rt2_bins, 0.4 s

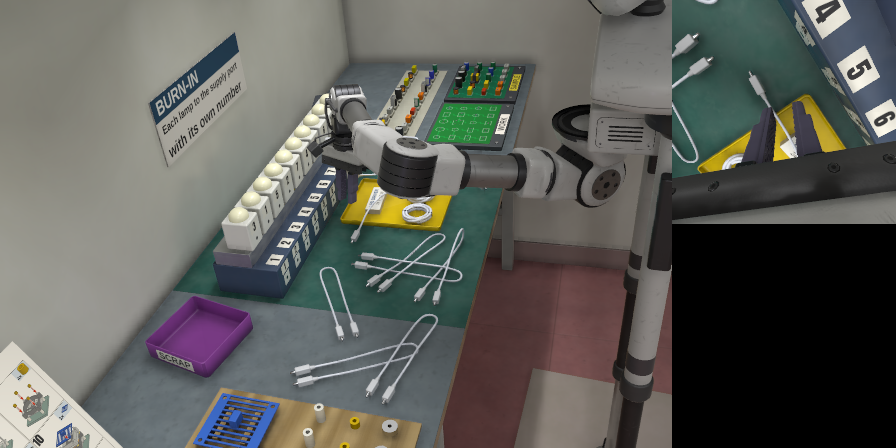R 749 -55 89, 6 16 -99, 93 -37 0, 20. Base. Camera 209 1192 926, 35 -75 -56, -93 -34 -13

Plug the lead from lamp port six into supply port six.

0 115 163 110 128 129 187 209 128 128 128
